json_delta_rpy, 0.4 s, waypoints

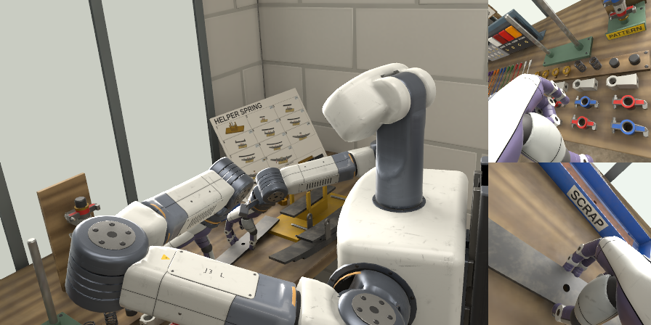R 512 -408 816, 0 -3 -100, 97 -25 1, 44, tips 15 19 124, 23 77 125, 6 77 125, -10 43 56, -22 42 51. L 452 -2 1001, -1 0 -100, -97 -25 1, 52, tips 15 -1 124, 15 -92 125, 6 -43 74, -10 -40 66, -21 -39 60. Base. Camera -39 787 1598, 37 -85 -38, -93 -37 -9

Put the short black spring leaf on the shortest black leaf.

{"right": {"position": {"x": 11.8, "y": 26.1, "z": 21.4}, "rotation": {"roll": 0.0, "pitch": -0.4, "yaw": 0.1}, "grip": 0.31, "thumb": {"thumb_x": 4.3, "thumb_y": 41.9, "thumb_z": -15.7}, "index": {"index_x": -1.9, "index_y": -22.1, "index_z": -5.2}, "middle": {"middle_x": -0.7, "middle_y": -20.8, "middle_z": -6.6}, "ring": {"ring_x": -0.1, "ring_y": 0.4, "ring_z": -0.3}, "little": {"little_x": 0.7, "little_y": -0.9, "little_z": 0.8}}, "left": {"position": {"x": -0.1, "y": 0.0, "z": 0.5}, "index": {"index_x": -0.1, "index_y": -0.3, "index_z": 0.1}, "middle": {"middle_x": 0.0, "middle_y": 0.3, "middle_z": -0.2}, "ring": {"ring_x": -0.1, "ring_y": -0.5, "ring_z": -0.9}, "little": {"little_x": 0.2, "little_y": 0.0, "little_z": 0.1}}}
